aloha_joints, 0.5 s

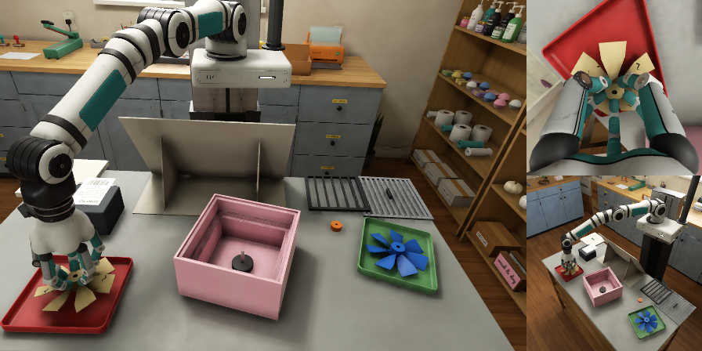R joints 25 80 34 0 61 -116, 753 -324 58, 8 -4 -100, -2 100 -4, 27, tips 0 -21 146, 20 -7 147, 13 18 146, -13 17 147, -20 -7 147. Torso joints 804. Base. Camera 1216 -32 599, -82 13 -56, 13 99 5
[0.438, 1.388, 0.597, 0.000, 1.066, -2.033, 0.17, 0.000, -0.021, 0.146, 0.020, -0.007, 0.147, 0.013, 0.018, 0.146, -0.013, 0.017, 0.147, -0.020, -0.007, 0.147, 0.804, 0.000, 0.000, 0.000]

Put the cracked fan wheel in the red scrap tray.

[0.438, 1.456, 0.512, 0.004, 1.093, -2.035, 0.08, 0.000, -0.015, 0.144, 0.010, -0.003, 0.142, 0.007, 0.011, 0.142, -0.005, 0.009, 0.142, -0.010, -0.004, 0.142, 0.804, 0.000, 0.000, 0.000]
